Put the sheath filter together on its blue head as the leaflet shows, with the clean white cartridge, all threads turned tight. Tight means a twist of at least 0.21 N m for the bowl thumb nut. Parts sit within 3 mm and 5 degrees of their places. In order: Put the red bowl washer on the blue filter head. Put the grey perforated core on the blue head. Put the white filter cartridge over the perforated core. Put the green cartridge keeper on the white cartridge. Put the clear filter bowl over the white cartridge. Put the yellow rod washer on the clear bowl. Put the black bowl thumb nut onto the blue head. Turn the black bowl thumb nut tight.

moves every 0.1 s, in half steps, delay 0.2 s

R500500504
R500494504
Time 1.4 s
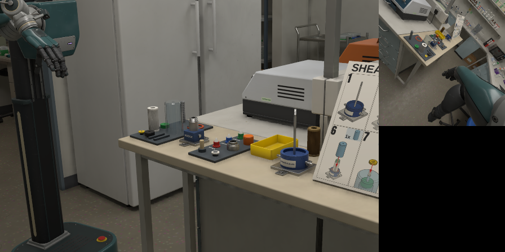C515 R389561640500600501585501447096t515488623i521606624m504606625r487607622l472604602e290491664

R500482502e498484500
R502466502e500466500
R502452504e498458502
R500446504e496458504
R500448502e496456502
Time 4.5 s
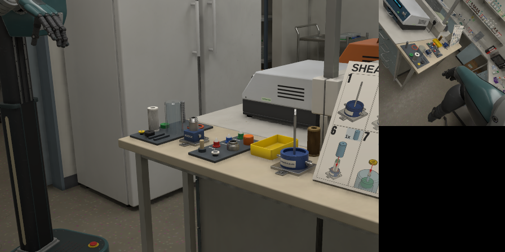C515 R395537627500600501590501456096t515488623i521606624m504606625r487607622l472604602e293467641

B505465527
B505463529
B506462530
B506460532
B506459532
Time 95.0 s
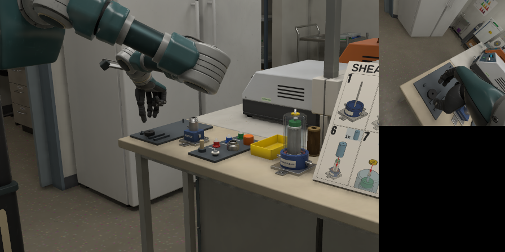C515 R466595622501600498536501593040t515519624i524574626m507574625r491541566l479539560e506545532

R498548500
R496542498
R496530500
R498514502
hold
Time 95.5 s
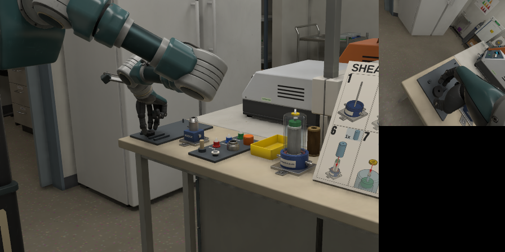C515 R466606622500600498536502593040t515519624i524574626m507574625r491541566l479539560e503549531

R498500500
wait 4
Rt500505501i499493500m500495501
Rt500510501i499488500m500490501
Rt500506500i500497499m500495500
Rt500507499i500496499m499497499r500500499l500500499
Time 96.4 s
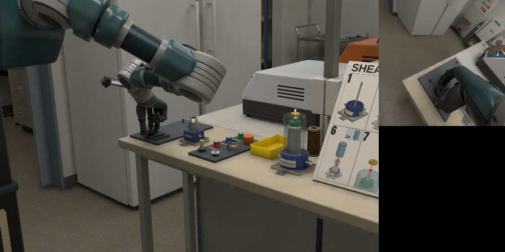C515 R466608622501600498536501593035t515521624i524571626m507572625r491541566l479539560e503550531

Rt501511497i499495498m499497498r499500497l500500498
Rt501514496i499492498m499494497l501500497
R496488500t501509497i499494499m500495498r500500497
R498468500t501509498i499493499m500494499r500500497l501501497
R498440500e518470503
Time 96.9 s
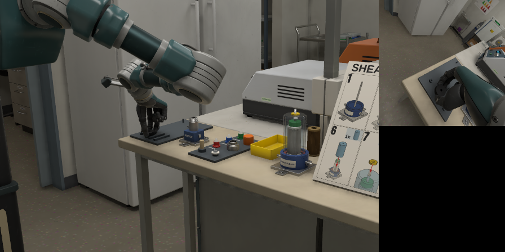C515 R466608622500600498536501593024t515528624i524566625m506567624r490541563l479539557e503550531

R500414500500498500500m500495499r500500497l500500498e526456506
R513406489500488500500t501511497l500500498
R536412470500472500500t501512497r500501497l500500498
R561434452500458498500t501514496i499494498m500495498l500501498
R576460438498446498500t501515496i499492498m500494498r500501498l500501498
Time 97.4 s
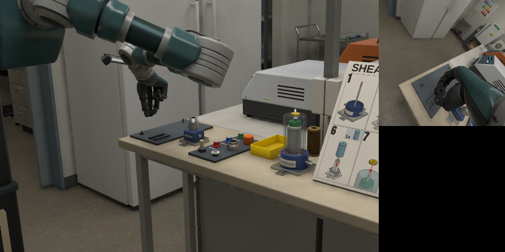C515 R468589620501600499530501595024t515527624i523565625m506566625r490541559l479540554e508541530

R580480437498442500500t501516496r500501498
R580486441500446500500t501515496l500501499e493426409
R577486445502450500500m500493497r499501499l500501499
R575486446500450500500
R575488444500450500500
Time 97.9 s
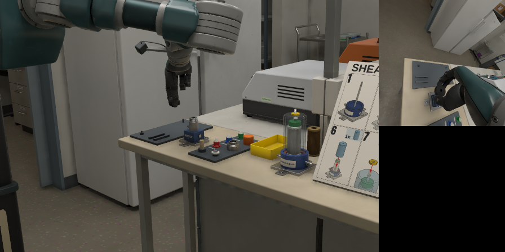C515 R489580605501600499483502599023t515528624i524566625m506567625r490542556l478541551e511520505

R578488441500446498500
R582488435498442498500
R584486433498438500500
R586486433498438502500
R586486435498438500500
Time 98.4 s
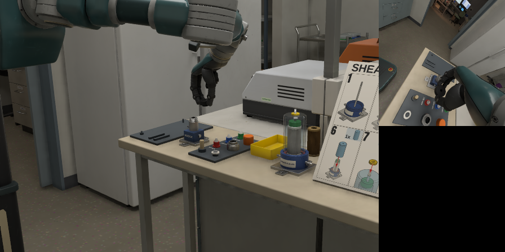C515 R510576589501600500438501579023t515528624i524565625m506566625r490542556l478542551e508515494

R584484433498438500500e516498537
R584484433498436500500e519492547
R586486433496436500500e519486553
R586488433496438498500
R586486433496438498500
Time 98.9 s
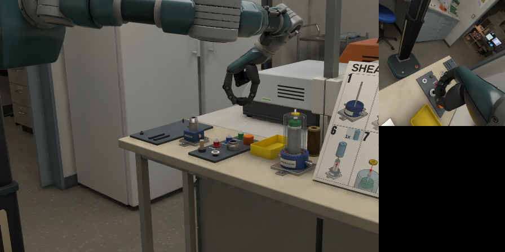C515 R534572571500600503405499533023t515528624i524565625m506566625r490542556l478542551e510514500

R580486437496442500500
R569488444496448500500e516480569
R557490451496454500500e514464567
R546488461496462498500i499491497m500494498r500501500e509460559
R532490472496474498500e505472548
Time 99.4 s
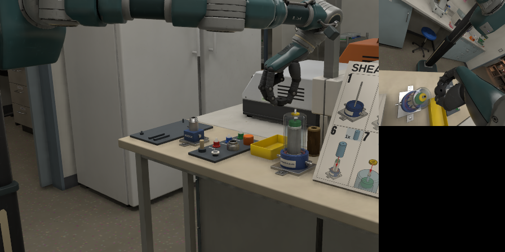C515 R556569555498600503402499482023t515528624i524565625m506566625r490542556l478542551e515511515

R515494487
hold
R496500500498498498500
hold
R494498500
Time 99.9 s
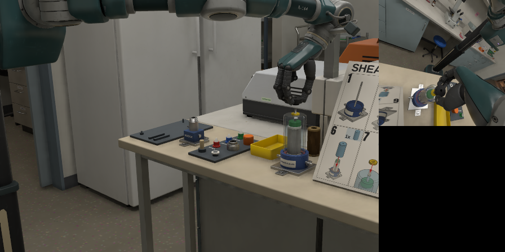C515 R562567550498600502405499468023t514528624i524565625m506567625r490543556l478542551e516505524

hold
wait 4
R492496500
hold
hold
hold
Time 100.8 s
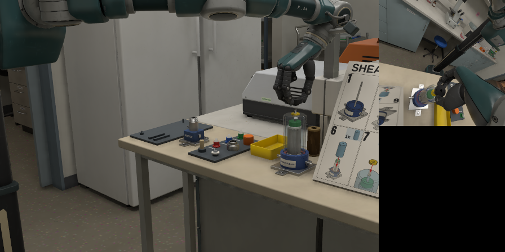C515 R562567550499600502406500467023t514528624i524565625m506567625r490543556l478542551e516505523

R496508500
R494514500500502498500
R494516500
R496514500500500498500
R496512500
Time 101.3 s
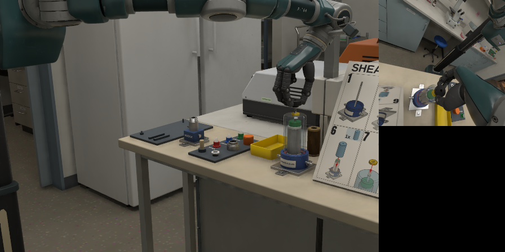C515 R562569550499600502405500468023t514528624i524565625m506567625r490543556l478542551e516505523

R494508500
R494504500
hold
hold
R494500500500524500500t503520494i498489497m500493498
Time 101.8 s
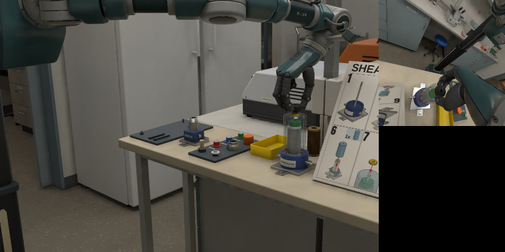C515 R562572550500600502405501468023t514527624i524564625m506566625r490543556l478542551e516507523

R494500500500550500500t503521494
R494500500500580500500m499492498
R494500500500604498500i498489496e493506442
R494500500500616498500
R494498500502618500500
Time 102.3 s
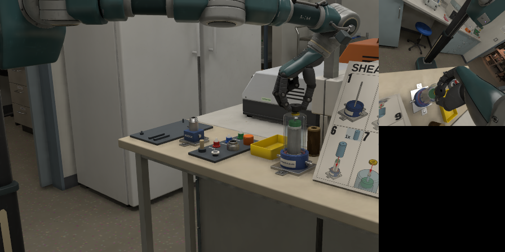C515 R562572550501600501401500510023t514527624i524564625m506566625r490543556l478542551e515508519

R494498500502618500500e463492386
R494498500502618500500
R494496500502618500500
R494496500502614500500
R494496500502602498500
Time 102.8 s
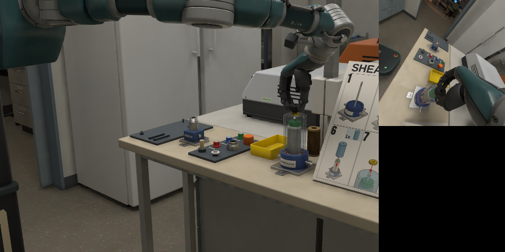C515 R562572550500600500461500592023t514527624i523564625m506566625r490543556l478542551e507506492

R494496500502590498500
R494496500502582500500
R496496502500576500500
R496496502500572498500
R494496502500572498500
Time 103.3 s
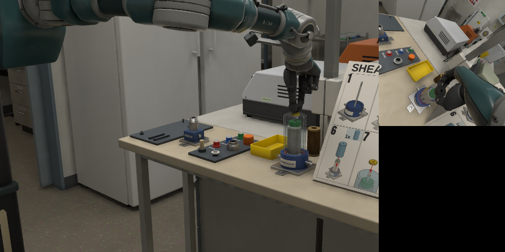C515 R561573550499600499544501590023t514528624i524565625m506567625r490543556l478542551e495506473

R494496500500574500500t505520494i498488496m500491496
R496496502500574500500
R496496502500576498500
R494496502500584500500
R496496502500596500500
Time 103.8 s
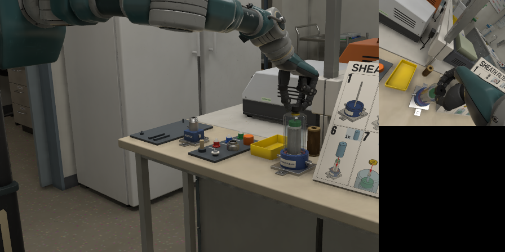C515 R562573550498600499590502543023t515528624i523565625m506567625r490543556l478542551e494506472

R496498502500608500500
R496498502500614500500
R496496502498616500500t502519494i498486496m500491497
R496498500498616500500
R496498500498618500500
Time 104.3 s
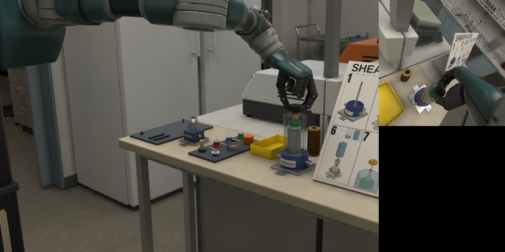C515 R561573550498600501588502453023t516529624i523566625m506567625r490543556l478542551e503507485

R496498500498618500500e538472596
R496498500498616502500
R496496500500616500500
R494498500500604502500e512512563
R494498500500580502500e509496551
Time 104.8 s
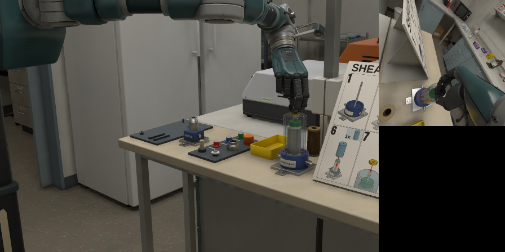C515 R562572550499600501501501400023t515528624i524565625m506567625r490543556l478542551e513506508

R494498500500550500500
R494498500500522500500
hold
hold
Rt500515496i499491497m500495498e502490506
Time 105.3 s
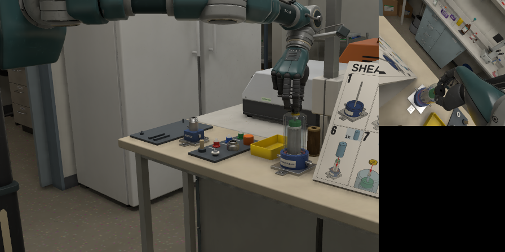C515 R562572550499600501451501413023t516528624i524565625m506566625r490543556l478542551e515507518

R494498502500494498500t500505499i500497499m500498499
R494498502498474500500t500499500i500501500m500501500e502486500
R494498502498450500500t500499500i499501500m500501500
R496498502500418500500t499499500i499502500m500502500
R496498500500394500500t499498500i500502500m500503500e489478447
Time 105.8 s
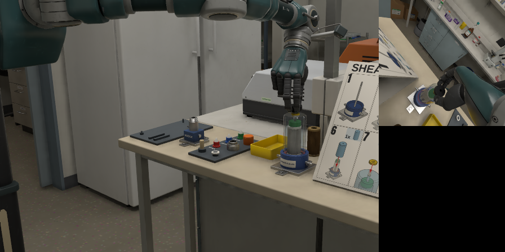C515 R562572550499600501461500408026t517526625i524567625m506567625r490543556l478542551e515504518

R496498500500384498500t499495500i500504500m500505500r500499501l500499501
R496498500500384498500i500505500m500505500r500500503
R496498500500386500500m500503500r500498506l501498505
R496498500500386500500i500501500r500499503l501499504
R496498500500384498500r500497504
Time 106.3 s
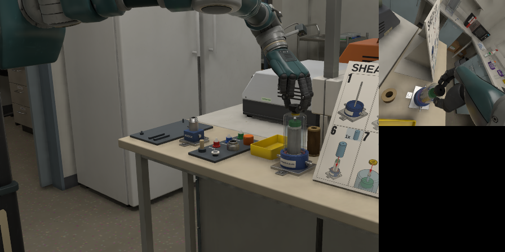C515 R561572550499600500554500416036t516521625i523573625m506573625r490543558l478541552e512500503

R496496500500384498500r500499505l501499503
R496496500502390498500
R496498498502394500500r500500502l501499502
R498498498502406500500r500500501l500500502
R500498500502420498500
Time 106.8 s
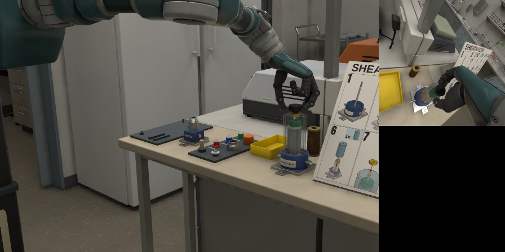C515 R561573550498600499600502505037t515520625i524573625m506573625r490540565l479539558e499503479

R500498500502426498500
R498498498502430500500
R498498498502432500500
R498498498500432500500
R500498500500432500500
